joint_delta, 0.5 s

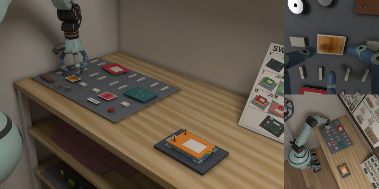R joints -26 37 99 -8 34 -33, 459 230 50, 5 0 -100, 41 91 2, 64, tips 0 -43 144, 37 21 145, -31 18 142. Torso joints 272. Base. Camera -264 -878 580, 64 62 -44, 70 -71 2

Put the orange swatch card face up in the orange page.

R500495512496516349496t500504497i497499496m497502499
